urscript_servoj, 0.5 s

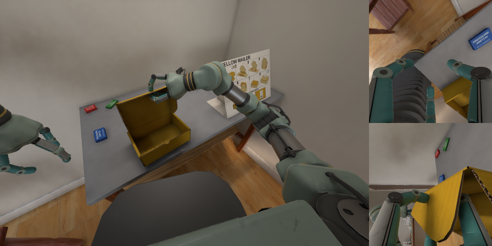R joints 64 33 -47 112 -118 63 1, 535 18 233, 34 87 -36, -43 -20 -88, 0, tips 0 -11 133, 5 4 132, -6 4 131. L joints 129 67 -114 125 -108 112 29, 363 329 170, 0 0 -100, 98 18 0, 77, tips 0 47 146, 40 -23 146, -41 -23 147. Torso joints 269. Base. Camera 103 -17 504, 67 -15 -73, -22 -97 0
servoj([1.1209, 0.5742, -0.8257, 1.9635, -2.0540, 1.0987, 0.0164]) # right
rq_move(255) # right
set_thumb([0.000, -0.011, 0.133]) # right
set_index([0.005, 0.004, 0.132]) # right
set_middle([-0.006, 0.004, 0.131]) # right
servoj([2.2483, 1.1662, -1.9869, 2.1875, -1.8807, 1.9526, 0.5110]) # left
rq_move(117) # left
set_thumb([0.000, 0.047, 0.146]) # left
set_index([0.040, -0.023, 0.146]) # left
set_middle([-0.041, -0.023, 0.147]) # left
set_torso([0.269])
set_base([0.000, 0.000, 0.0000])

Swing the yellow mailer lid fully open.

servoj([1.2789, 0.4812, -0.8902, 1.6130, -1.9309, 1.2281, -0.1243]) # right
rq_move(232) # right
set_thumb([0.000, 0.009, 0.117]) # right
set_index([-0.015, -0.009, 0.109]) # right
set_middle([0.015, -0.008, 0.110]) # right
servoj([2.2492, 1.1674, -1.9866, 2.1891, -1.8805, 1.9531, 0.5113]) # left
rq_move(116) # left
set_base([0.000, 0.000, -0.0003])
